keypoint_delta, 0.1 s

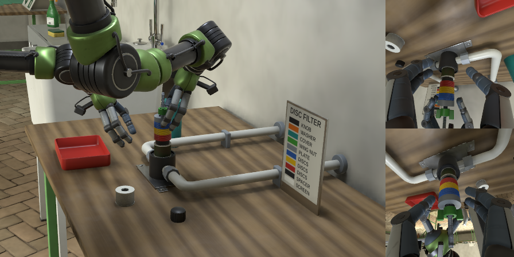R -53 435 1379, -40 92 -6, 17 0 -99, 57, tips 0 -37 146, 12 37 146, -12 37 147. L -154 483 1392, 53 85 -7, 14 0 99, 63, tips 0 41 145, 12 -40 147, -12 -40 146. Base. Camera 594, 1 32 95, 100 -3 0

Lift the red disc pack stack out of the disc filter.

R509533497482488514468488503t500498500i500502500m500502500 L500500500501500504499500495t500500500i500499500m500500500 B500500500
